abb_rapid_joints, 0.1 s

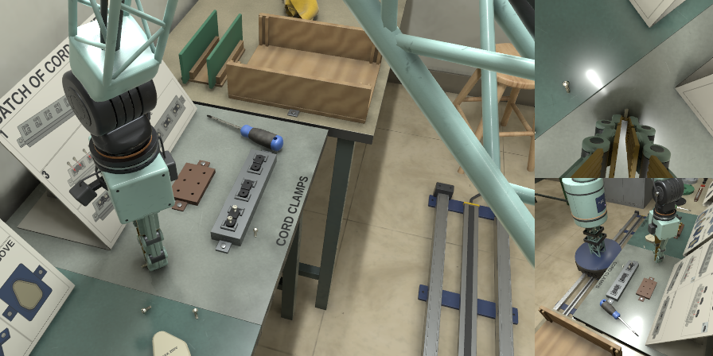R joints 30 51 100 0 29 -75, 727 -399 23, 0 0 -100, 71 -71 0, 8. Torso joints 145. Camera 394 28 726, 21 -67 -71, -96 -29 0
MoveAbsJ [29.8,50.9,99.6,0.0,29.4,-74.7], vmax, fine, tool0;
g_MoveTo 7.6;
Set_torso [145.4];

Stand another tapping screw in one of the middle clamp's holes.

MoveAbsJ [29.8,50.7,99.7,-0.1,29.5,-74.6], vmax, fine, tool0;
g_MoveTo 0.0;
